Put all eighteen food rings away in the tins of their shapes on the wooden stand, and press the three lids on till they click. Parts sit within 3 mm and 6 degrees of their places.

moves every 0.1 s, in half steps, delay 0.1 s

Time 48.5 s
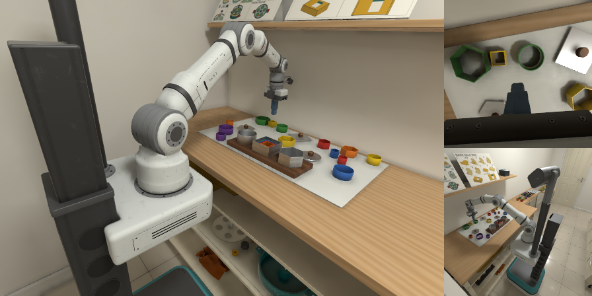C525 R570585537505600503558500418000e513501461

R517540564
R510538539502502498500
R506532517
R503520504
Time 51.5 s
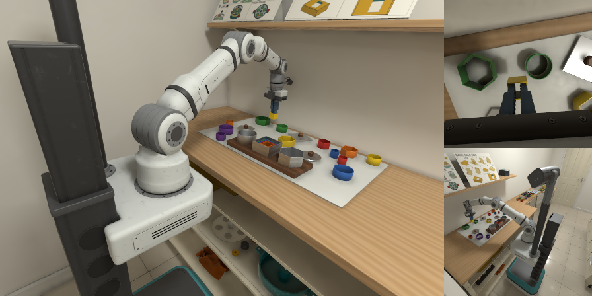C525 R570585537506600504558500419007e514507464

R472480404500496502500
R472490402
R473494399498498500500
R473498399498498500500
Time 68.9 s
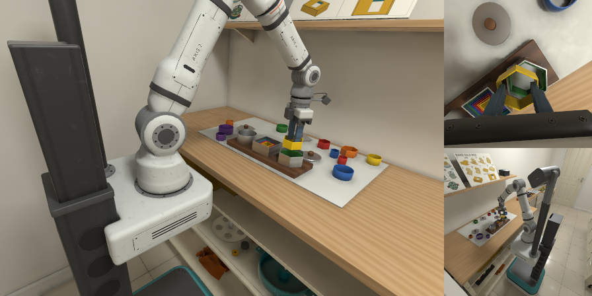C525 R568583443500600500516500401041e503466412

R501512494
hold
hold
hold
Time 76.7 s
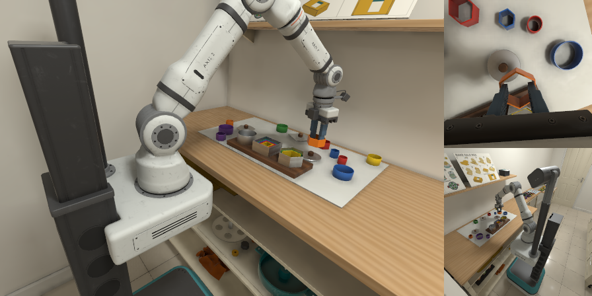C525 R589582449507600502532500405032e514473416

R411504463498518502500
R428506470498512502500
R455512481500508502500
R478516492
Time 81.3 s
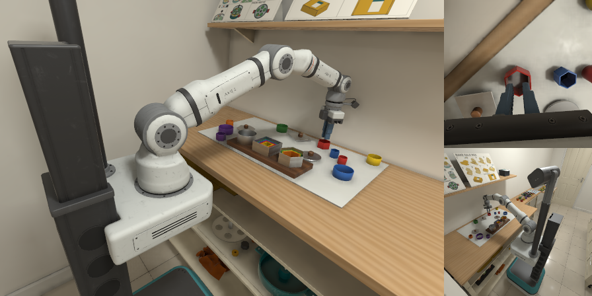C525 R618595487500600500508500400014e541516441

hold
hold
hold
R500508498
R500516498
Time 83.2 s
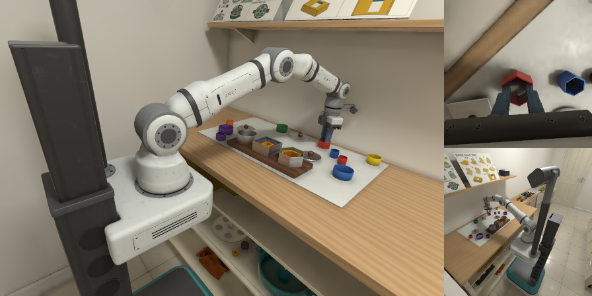C525 R619599487500600500508500400024e542518441

R465426468500498500500
R447436452500496500500
R435454440500496500500
R427470433500496500500
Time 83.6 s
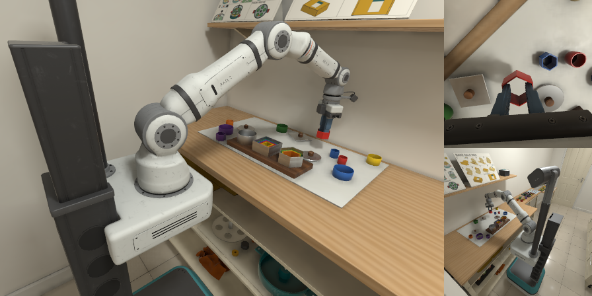C525 R610586479500600500510500401024e535501436

R425482432500496502500
R422490430498496502500
R422494430498496502500
R422498430498496500500
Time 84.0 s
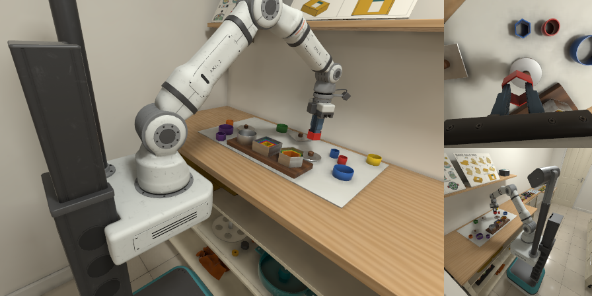C525 R593582464500600500513500401024e522482426

R424500430500496500500
R424500430500496502500
R427500433498496502500
R437504443498496500500
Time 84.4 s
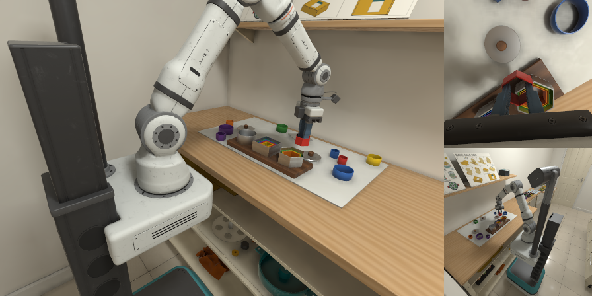C525 R577582449500600500516500401024e510471417

R450506455
R470512472
R487514486
R497510496
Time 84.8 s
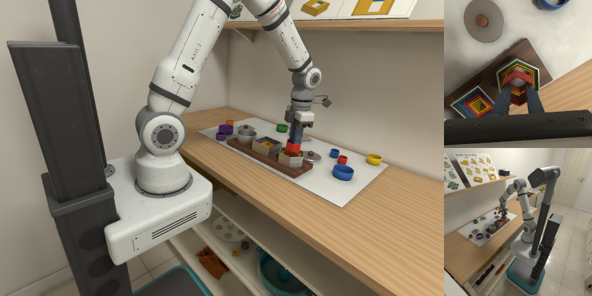C525 R567584440500600500518500402024e503466412

hold
hold
R500500500
R500502500
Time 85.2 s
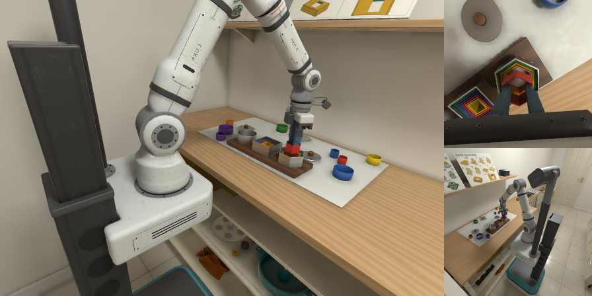C525 R567585440500600500517500402024e503466412

R500510500
R498520500
R500526500
R500530500
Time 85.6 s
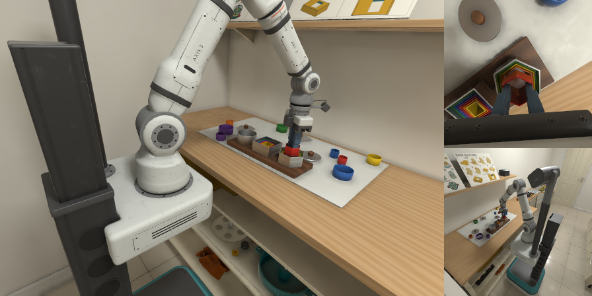C525 R567588440500600500517500402024e505466412

R500532500
R500532500
R500526500
R500516500
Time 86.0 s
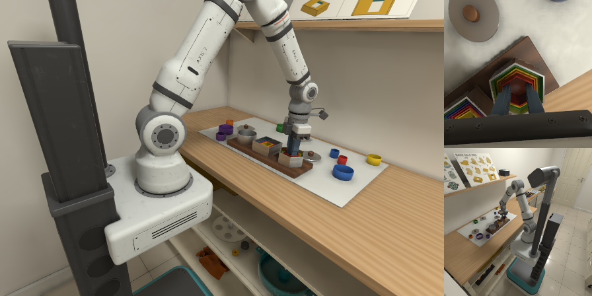C525 R567595440500600500517500402024e509469414

hold
R500502500
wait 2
R500502500500500500497
hold
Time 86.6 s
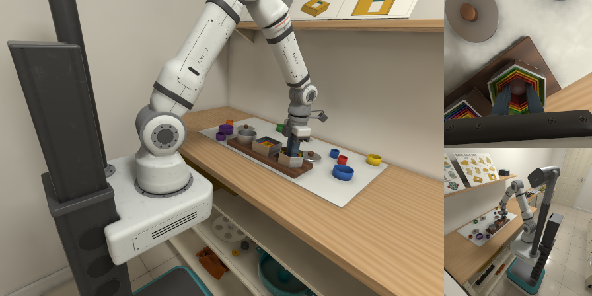C525 R567596440500600500517500402024e510470415

R500502500500500500497
hold
R500488498500500500479
R500468498
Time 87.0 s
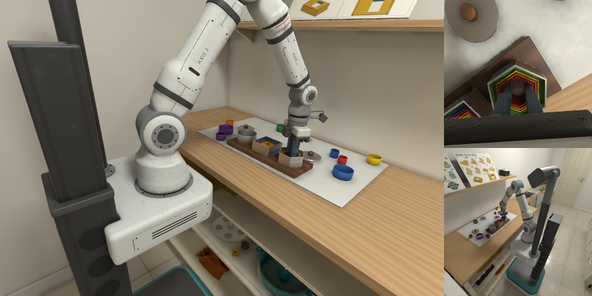C525 R567597440500600500518500402021e510470415

R488454511
R469450529
R447458550500502500500
R429470563500506500500
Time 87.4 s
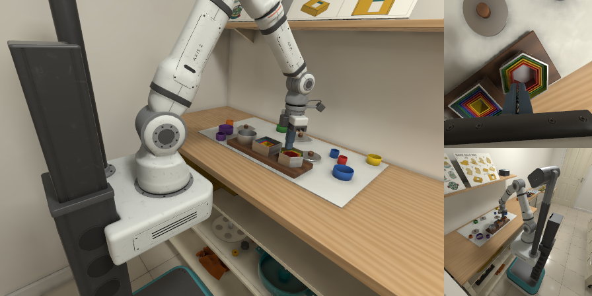C525 R563587444500600500517500401000e503466413

R421482571500506502500
R419490574500506502500
R420496576500506500500
R418498576500506500500
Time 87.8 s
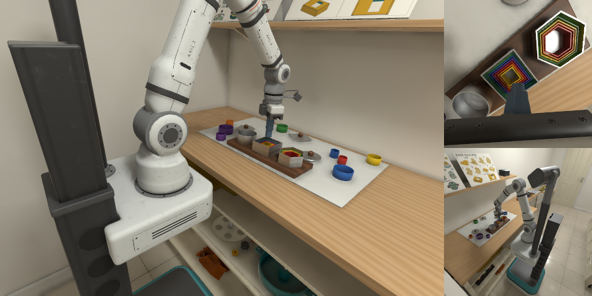C525 R548584458500600500513500401000e493463417

R418500576502506502500
R418500576502508502500
R418502576500508500500
R418506576500506500500
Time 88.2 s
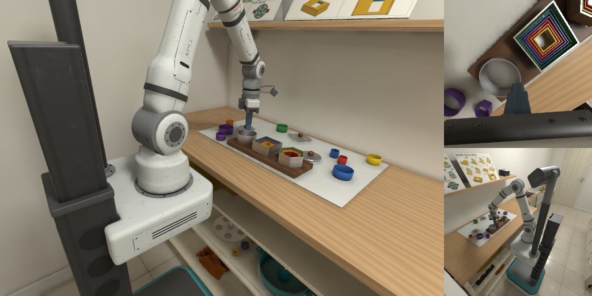C525 R528583476500600499507499400000e486462422

R420512576502506502500
R422518575502506502500
R428528566500506502500
R443540552
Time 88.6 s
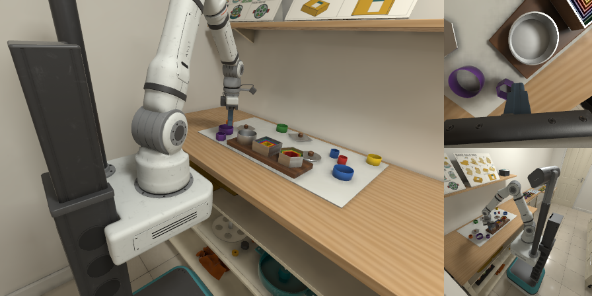C525 R510586492500600500503500400000e481464430

R464542534502502500500
R485536515502502500500
R495524505
hold
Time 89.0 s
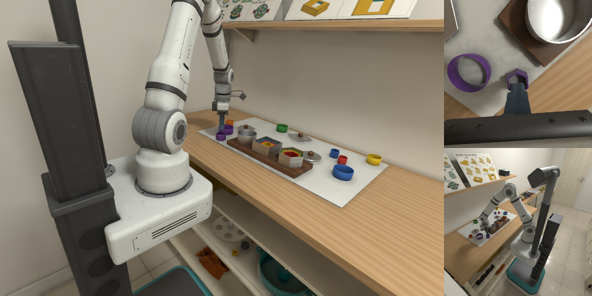C525 R504595498500600500501500400000e480468439

R500502500
hold
hold
R500508498
R500514498
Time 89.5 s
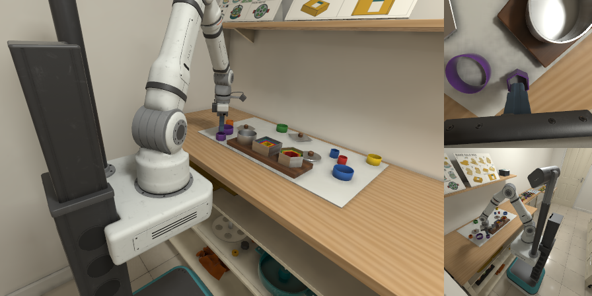C525 R504595498500600500501500400000e480468440

R500522498
R500526500
R500522500
R498514500500500500519
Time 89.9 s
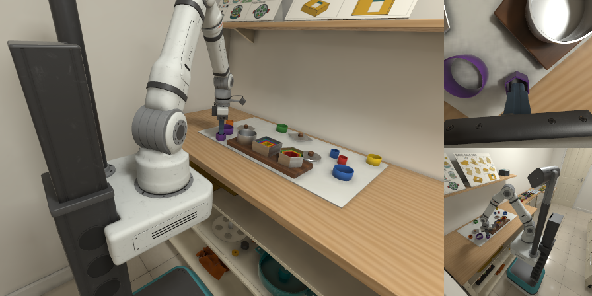C525 R503600498500600500501500400000e482470443

R500506500
R500502500
hold
hold
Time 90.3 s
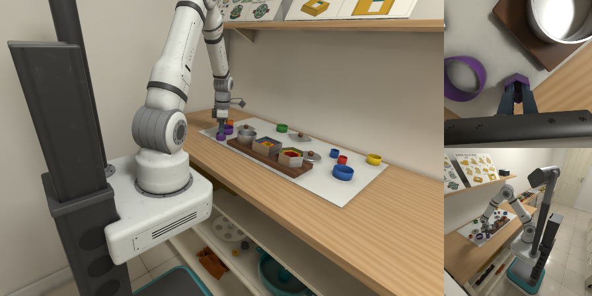C525 R503602498500600500501500400015e482471444

hold
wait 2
R500478500
R504454497
R521434481500498500500
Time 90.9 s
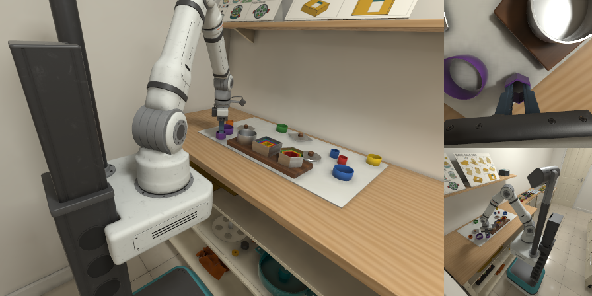C525 R503599498500600500501500400016e482470443

R539428463500496500500
R558438445500496500500
R570456435500496500500
R578474431500494500500
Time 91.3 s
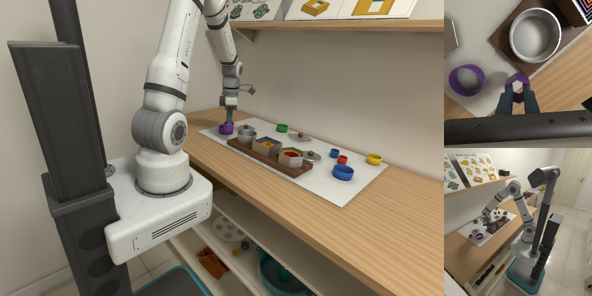C525 R513585489500600500504500400016e481464430

R581486428498494500500
R581494426498494500500
R581498426500494500500
R581500426500494498500
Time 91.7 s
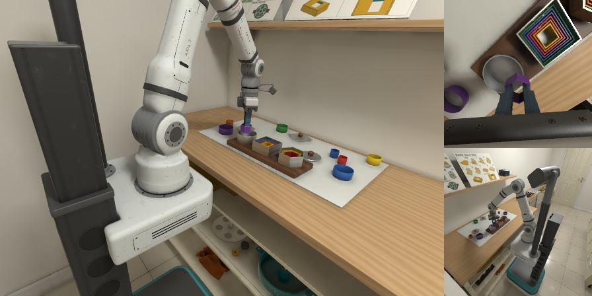C525 R531582473499600500508501400016e485462422

R581500426498494498500
R583500428498494498500
R583502428500494498500
R581504426500494500500
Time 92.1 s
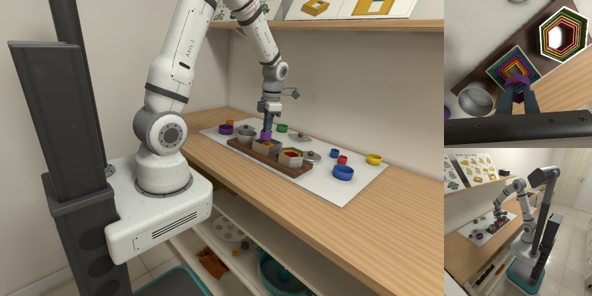C525 R548582457500600500513500401016e491462416

R577504429498494500500
R569506439498494498500
R557508450
R534512468
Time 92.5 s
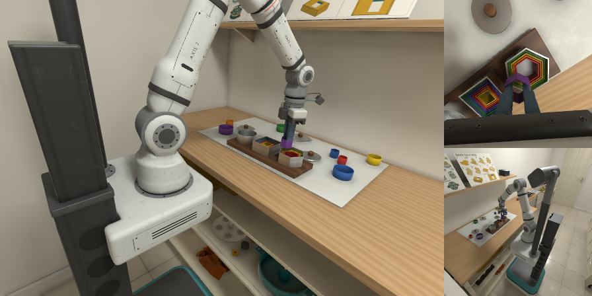C525 R564583443499600500517500401016e500464412

R516516487
R504512497
hold
hold
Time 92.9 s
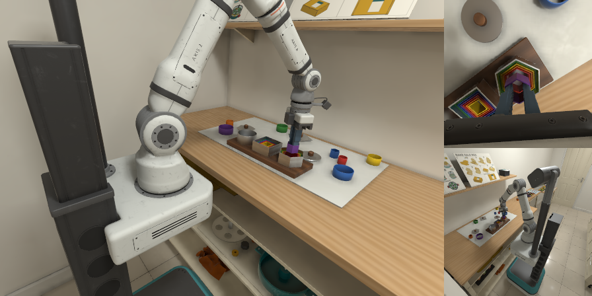C525 R567585440500600500517500401016e504466412

hold
R500508500500498500500
R500518498
R500526498
R500530500
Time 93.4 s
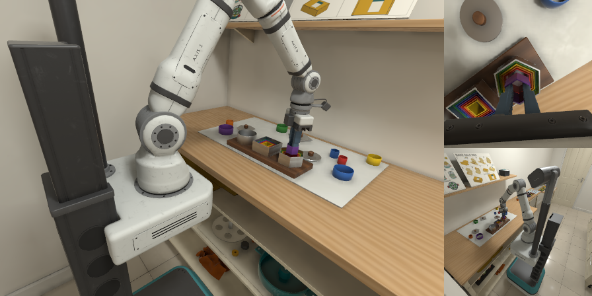C525 R567587440500600500518500402016e505466412

R500534500
R500534500
R500526498
R500514500
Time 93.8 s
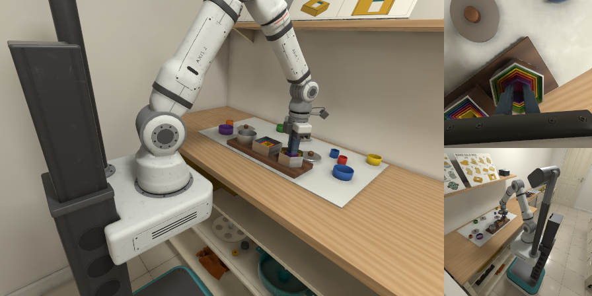C525 R567594440500600500518500402016e509469414

R498506500
hold
hold
R500502500500500500497
